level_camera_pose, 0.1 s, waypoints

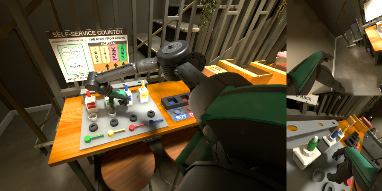R -127 448 513, 0 100 0, 80 0 60, 52, tips 15 13 124, 24 80 126, 7 80 125, -10 41 66, -22 39 59. L -492 -13 -126, 0 100 0, 71 0 -71, 96, tips 15 12 123, 21 -106 124, 4 -106 125, -13 -107 122, -28 -104 102. Base. Head -45 36. Camera 523, 0 59 81, 100 -1 0
R468612378500600500580500560052t500500500i500500500m500500500r500500500l500500500 L377497218500600500571500429096t500500500i500500500m500500500r500500500l500500500 B500500500 E500500

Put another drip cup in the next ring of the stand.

R458614376499600500579501562053r500500499l501501499 L377497219500600500571500429096 B500501500 E501500
